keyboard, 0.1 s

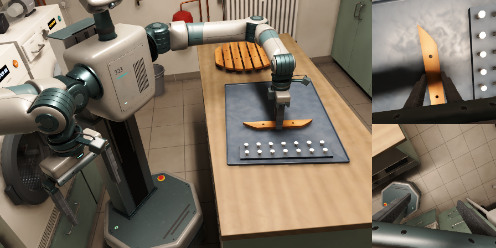R -290 549 462, 0 100 0, -56 0 -83, 128. L 280 763 951, 0 100 0, -9 0 -100, 39. Base. Camera 791, -7 60 79, 99 12 0

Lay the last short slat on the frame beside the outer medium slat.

L> r9 x14
